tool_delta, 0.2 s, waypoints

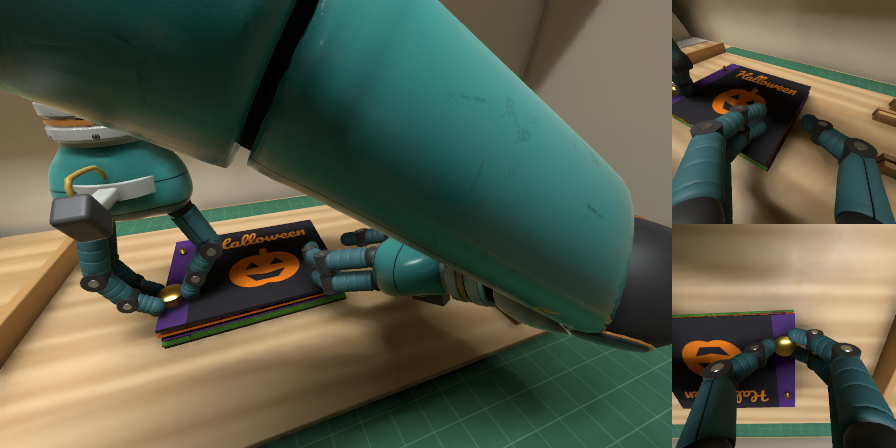R -164 193 202, 1 100 -1, -93 1 -36, 13, tips 0 -17 145, 12 12 146, -12 15 146. L -1 190 271, -67 37 65, 70 1 71, 38, tips 0 28 146, 12 -27 147, -12 -27 147. Base. Head -19 30. Camera 246, 0 50 87, 100 0 0

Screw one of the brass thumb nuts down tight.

R499500500500500500502t500498500i500502500m500502500 L496500501500499499501t500500500i500500500m500499501 B500500500
